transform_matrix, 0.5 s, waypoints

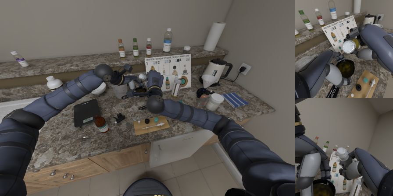R 599 -36 1201, 80 12 -59, 60 -24 76, 10, tips 14 33 124, 24 56 125, 6 59 125, -10 42 58, -21 40 53. L 559 17 1143, -16 -47 -87, -95 30 1, 59, tips 15 -9 124, 24 -84 126, 6 -82 125, -10 -42 58, -22 -40 53. Base. Head -3 45. Camera 132 -4 1516, 71 -4 -71, -5 -100 0
right matrix: 0.055 0.600 0.798 0.599 0.963 -0.244 0.117 -0.036 0.265 0.762 -0.591 1.201; gripper: 0.010; thumb: 0.014 0.033 0.124; index: 0.024 0.056 0.125; middle: 0.006 0.059 0.125; ring: -0.010 0.042 0.058; little: -0.021 0.040 0.053
left matrix: -0.260 -0.953 -0.157 0.559 -0.827 0.304 -0.472 0.017 0.498 0.007 -0.867 1.143; gripper: 0.059; thumb: 0.015 -0.009 0.124; index: 0.024 -0.084 0.126; middle: 0.006 -0.082 0.125; ring: -0.010 -0.042 0.058; little: -0.022 -0.040 0.053
base: 0.000 0.000 0.000
head: -0.050 0.784

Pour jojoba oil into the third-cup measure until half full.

right matrix: 0.070 0.638 0.767 0.597 0.935 -0.311 0.173 -0.032 0.349 0.705 -0.618 1.203; gripper: 0.000; thumb: 0.014 0.036 0.123; index: 0.023 0.054 0.124; middle: 0.006 0.056 0.124
left matrix: -0.260 -0.953 -0.157 0.559 -0.828 0.304 -0.472 0.017 0.498 0.007 -0.867 1.144; gripper: 0.043; thumb: 0.015 -0.016 0.124; index: 0.023 -0.080 0.126; middle: 0.006 -0.079 0.125; ring: -0.010 -0.042 0.057; little: -0.021 -0.040 0.053
base: 0.000 0.000 -0.001
head: -0.045 0.784
